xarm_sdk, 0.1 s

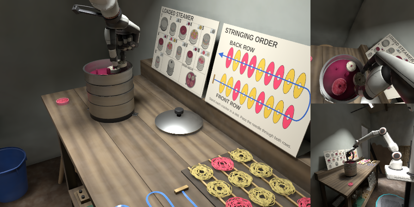R 723 29 240, -1 0 -100, 85 53 -1, 31, tips 21 31 177, 21 102 178, 9 64 89, -15 61 80, -31 59 72. Base. Camera 97 -898 613, 59 67 -45, 75 -66 -1
arm.set_servo_cartesian([723.5, 29.2, 240.3, -179.2, -0.3, 121.7])
arm.set_gripper_position(192)
arm.move_thumb(21.4, 30.9, 176.8)
arm.move_index(21.0, 101.7, 177.9)
arm.move_middle(9.2, 64.1, 89.0)
arm.move_ring(-14.6, 60.9, 79.6)
arm.move_little(-31.3, 59.2, 72.3)
base.move(0.0, 0.0, 0.0)

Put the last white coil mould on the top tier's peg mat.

arm.set_servo_cartesian([729.7, 35.0, 222.1, -180.2, -0.2, 122.2])
arm.set_gripper_position(95)
arm.move_thumb(22.0, 43.6, 174.5)
arm.move_index(22.4, 89.8, 175.8)
arm.move_middle(9.2, 64.1, 88.9)
arm.move_ring(-14.6, 60.6, 79.6)
arm.move_little(-30.4, 58.7, 72.7)
base.move(0.1, 0.2, 0.0)
